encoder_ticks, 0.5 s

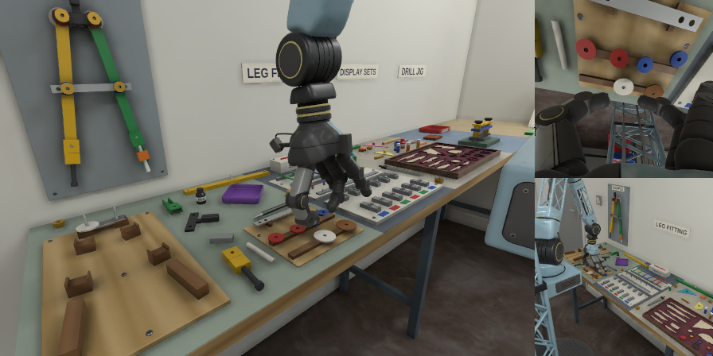R joints -39 27 -21 138 26 26 80, 423 143 57, -13 -1 -99, 9 -100 0, 43, tips 0 -34 158, 30 122 159, 0 32 160, -30 124 157. Torso joints 489. Camera 140 532 297, 71 -63 -33, -67 -74 -4
1607,2357,1812,3618,2340,2348,2960,43,0,-34,158,30,122,159,0,32,160,-30,124,157,489

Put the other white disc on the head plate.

1649,2405,1862,3623,2385,2291,2920,44,0,-35,158,30,125,156,0,32,160,-30,124,158,489
